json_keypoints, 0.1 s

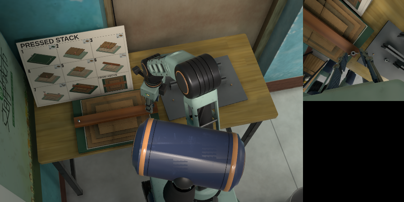R 394 90 847, -1 0 -100, 80 -61 -1, 47. Camera -247 237 2163, 44 -10 -89, -21 -98 0
{"arm": {"points": [394.2, 90.2, 967.0, 366.9, 110.7, 847.2, 420.2, 70.2, 846.8]}}

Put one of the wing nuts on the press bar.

{"arm": {"points": [394.1, 90.8, 967.0, 363.5, 113.6, 847.1, 423.4, 68.1, 846.8]}}
